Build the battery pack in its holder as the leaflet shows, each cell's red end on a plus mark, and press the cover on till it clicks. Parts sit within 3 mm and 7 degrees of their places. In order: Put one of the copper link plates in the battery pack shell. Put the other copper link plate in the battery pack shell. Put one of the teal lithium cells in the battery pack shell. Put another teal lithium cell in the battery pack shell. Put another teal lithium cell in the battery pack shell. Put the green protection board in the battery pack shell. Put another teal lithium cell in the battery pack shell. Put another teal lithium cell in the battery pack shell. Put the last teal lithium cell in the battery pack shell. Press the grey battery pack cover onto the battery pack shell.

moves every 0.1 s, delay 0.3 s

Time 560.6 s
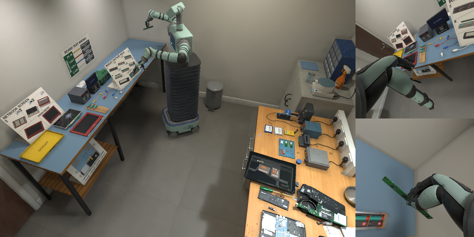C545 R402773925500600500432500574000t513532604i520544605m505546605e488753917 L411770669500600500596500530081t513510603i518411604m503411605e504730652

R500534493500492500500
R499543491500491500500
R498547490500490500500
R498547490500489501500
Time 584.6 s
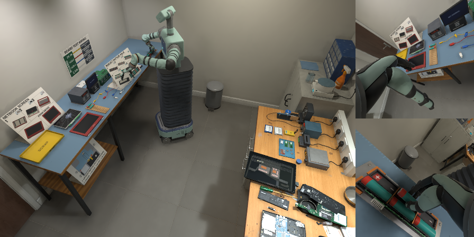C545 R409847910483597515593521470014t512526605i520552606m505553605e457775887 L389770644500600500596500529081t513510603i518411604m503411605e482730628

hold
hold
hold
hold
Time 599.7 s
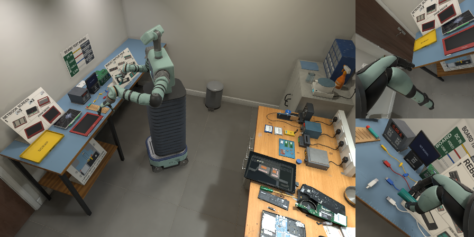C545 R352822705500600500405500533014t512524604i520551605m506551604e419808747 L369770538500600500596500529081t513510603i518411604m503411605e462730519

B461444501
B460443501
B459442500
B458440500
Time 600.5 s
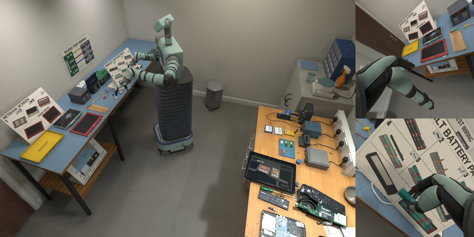C545 R371822762500600500405500532015t513524605i520551606m506551604e437808803 L388770596500600500596500530081t513510603i518411604m503411605e480730576

B459441500
B460442500
B460443500
Rt500507498 B461444501
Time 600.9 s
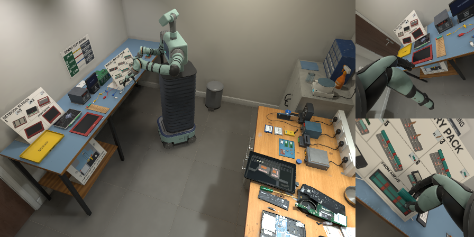C545 R381822793500600500405500532015t513524605i520551606m506551604e446808834 L398770627500600500596500530081t513510603i518411604m503411605e490730607

B462446501
B464449500
B466451500
B468453500
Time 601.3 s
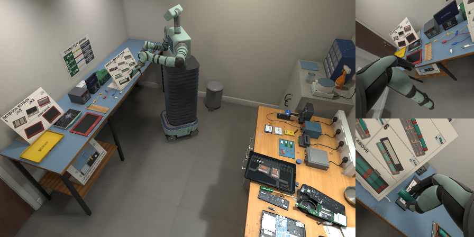C545 R390822822500600500405500532015t513524605i520551606m506551604e456808863 L408770656500600500595500530081t513510603i518411604m503411605e499730636

B470456500
B472460500
B474463501
B476466501
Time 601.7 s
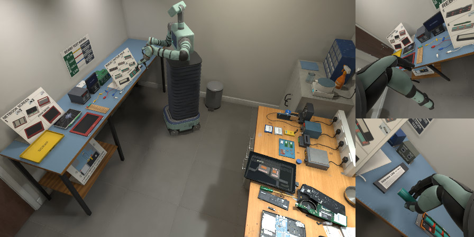C545 R398822847500600500405500532015t513524605i520551606m506551604e464808889 L415770681500600500595500530081t513510603i518411604m503411605e508730662

B479470500
B482474500
B485478500
B487483500
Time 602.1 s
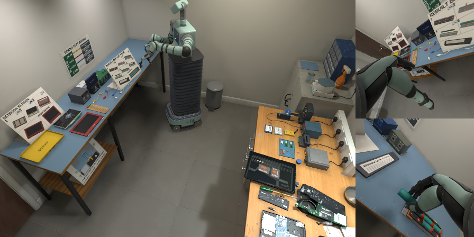C545 R403822866500600500405500532015t513524605i520551606m506551604e470808908 L422770699500600500595500530081t513510603i518411604m503411605e514730681

B490487500
B494490500
B497494500
hold
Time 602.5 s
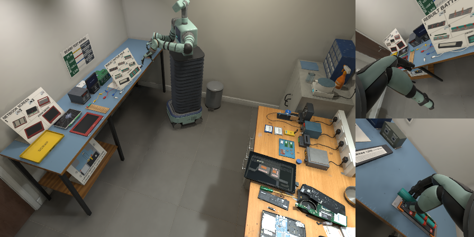C545 R407822876500600500405500532015t513524605i520551606m506551604e473808920 L425770710500600500595500530081t513510603i518411604m503411605e518730693

hold
hold
hold
hold
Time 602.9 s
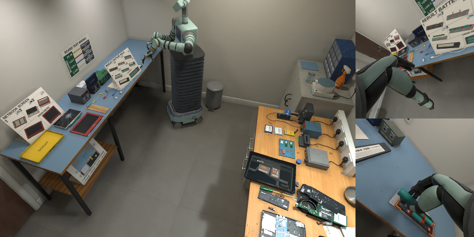C545 R407822879500600500405500532015t513524605i520551606m506551604e474808923 L425770712500600500595500530081t513510603i518411604m503411605e519730696

hold
hold
hold
hold
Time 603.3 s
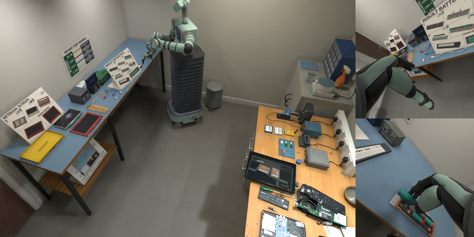C545 R407822878500600500405500532015t513524605i520551606m506551604e474808923 L425770711500600500595500530081t513510603i518411604m503411605e519730696

hold
R498511514501500504500
R495524528502500508500
R494532534503499510500
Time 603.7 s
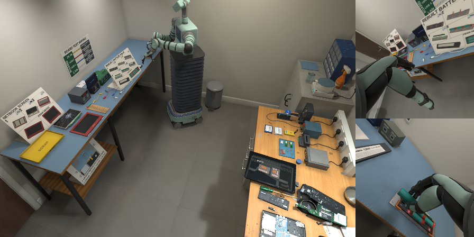C545 R407822878500600500405500532015t513524605i520551606m506551604e474808923 L425770712500600500595500530081t513510603i518411604m503411605e518730696

R494535534503499510500
R496533525503499509500e514485518
R498528513502499508500e509493508
R500516505501500505500e505498503
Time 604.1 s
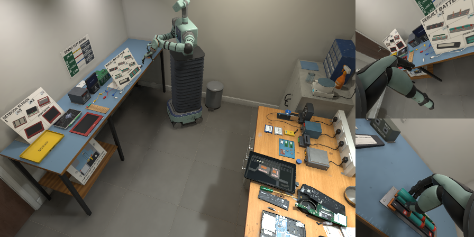C545 R404833889489599504406488531015t513524605i520551605m506551604e480801934 L425770712500600500595500530081t513510603i518411604m503411605e519730696

Re502500501
hold
hold
hold
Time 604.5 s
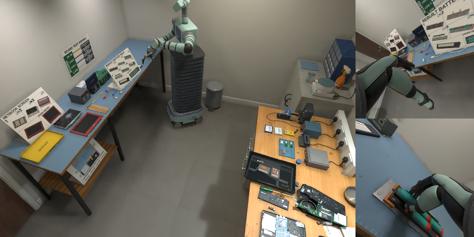C545 R403843895480598507407479530015t513524605i520551605m506551604e484797939 L425770712500600500595500530081t513510603i518411604m503411605e518730696

hold
hold
R500498500
hold
hold
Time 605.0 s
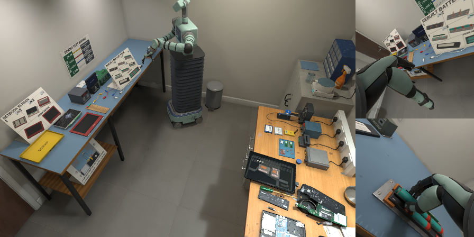C545 R403843895480598507407479531015t513524605i520551605m506551604e484797939 L425770712500600500595500530081t513510603i518411604m503411605e518730696

hold
R500502500499501500500
R499505500498501501500
R500506500499501501500
R501505500
R501503501
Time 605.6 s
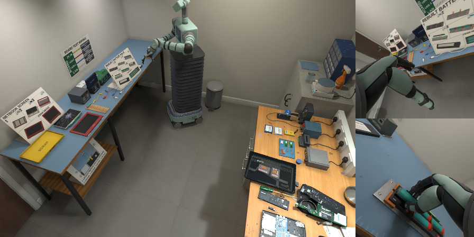C545 R402844894480598506407479531015t513524605i520551605m506551604e484797939 L425770712500600500595500530081t513510603i518411604m503411605e518730696

R502501502
R502502502
R501503501
R501502501
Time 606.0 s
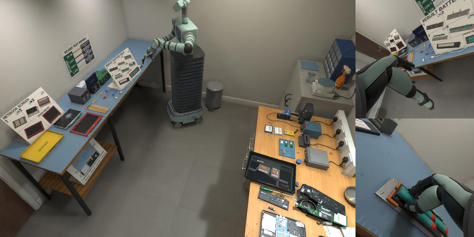C545 R402847894480598506408479532015t513524605i520551605m506551604e485798938 L425770712500600500595500530081t513510603i518411604m503411605e518730696

hold
hold
hold
Rt500508498i500498499m499498499
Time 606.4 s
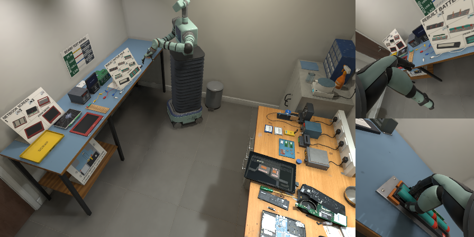C545 R403848895479598505408479532015t513524605i520551605m506551604e485798938 L425770711500600500595500530081t513510603i518411604m503411605e518730696

hold
hold
hold
hold
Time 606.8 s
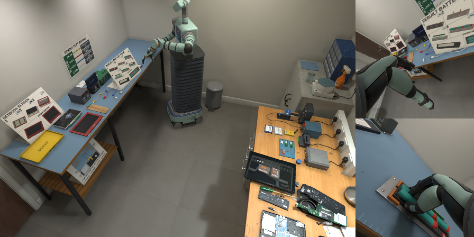C545 R403848895479598506408479532015t513524605i521551605m505551604e485798938 L425770711500600500595500530081t513510603i518411604m503411605e518730696

hold
Rt500505499m500498500
Rt500501500i500499500m500499500
Rt500499500i500501500m500501500
R500499500t500499500i500502500m500502500
Rt500498500i500503500m500503500
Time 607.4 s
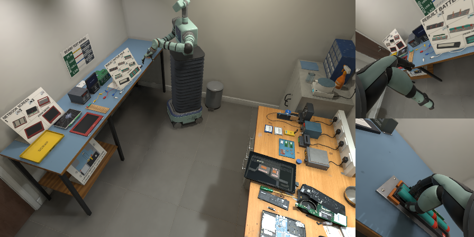C545 R403848895480598506408479532015t513524605i521551605m505552604e485798938 L425770711500600500595500530081t513510603i518411604m503411605e518730696

hold
Rt500499500m500502500
Ri500503501
R500498501i501504501
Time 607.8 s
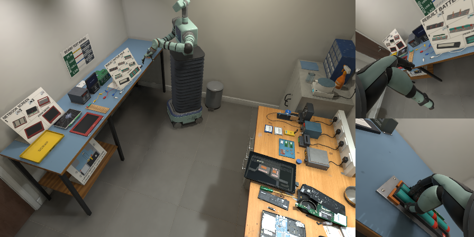C545 R403848895480598506408479532018t512522605i520552605m505553604e485798938 L425770712500600500595500530081t513510603i518411604m503411605e518730696

R500494501m500501500
R501488501500501499500t500499500i501505501
R501480500499504498500m500501500
R505475498498507497500i499501500m500501501e500506494
R518479494498511495500t501500500m500502501e507514486
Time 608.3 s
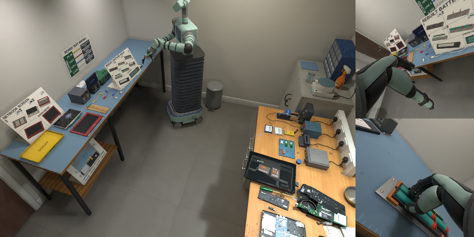C545 R403847895480598506408479532021t512521605i521555605m505555604e485798938 L425770712500600500595500530081t513510603i518411604m503411605e518730696

R530486491498514493500
R536489489497515492500t500501500
R537491488497515492500
R536493489497514493500m501500500
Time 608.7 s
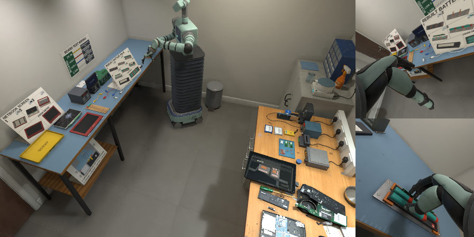C545 R408838893487599505412486545023t513521605i520557606m505556605e487801935 L425770712500600500595500530081t513510603i518411604m503411605e518730696

R533496490497512494500e525515465
R519498495498507496500
R507499499
R501499501500501500500
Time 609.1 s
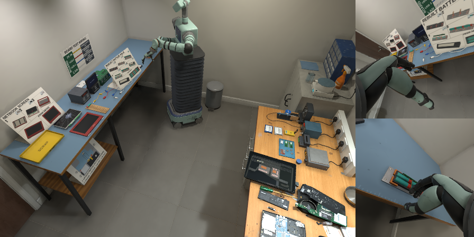C545 R424835888498600501422498563023t513522605i520557606m505557605e498812919 L425770711500600500595500530081t513510603i518411604m503411605e518730696

R500499501
hold
hold
hold
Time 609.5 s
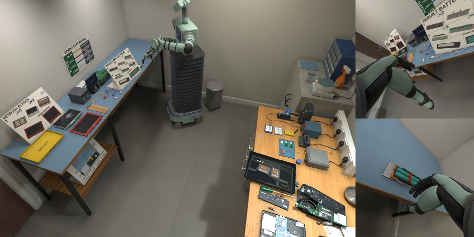C545 R427835887500600500425500566023t513522605i520557606m506557605e502814914 L425770711500600500595500530081t513510603i518411604m503411605e518730696

B502502501
B507507502
B513515503
B520522505
B526529507
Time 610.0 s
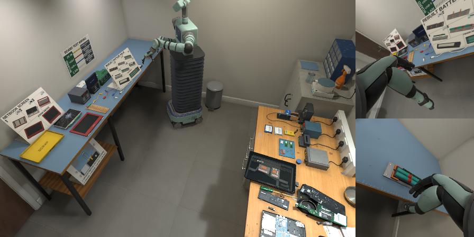C545 R427835887500600500425500566023t513522605i520557606m506557605e502814914 L426770711500600500595500530081t513510603i518411604m503411605e518730695

B531535509
B536540510
B540544511
B543547511
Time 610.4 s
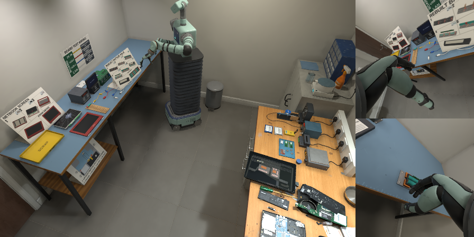C545 R420835872500600500424500565023t513522605i520557606m506557605e495814902 L422770697500600500595500532081t513510603i518411604m503411605e515730684

B544549512
B545550512
B545550512
B543549512
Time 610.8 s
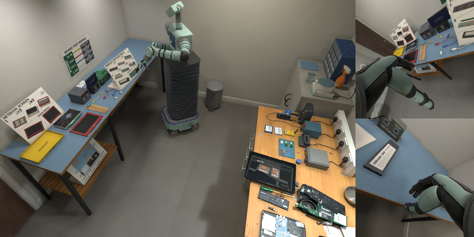C545 R407835844500600500422500562023t513522605i520557606m506557605e482814878 L415770669500600500594500535081t513510603i518411604m503411605e509730661

B541546511
B538542510
B533537509
B528531508
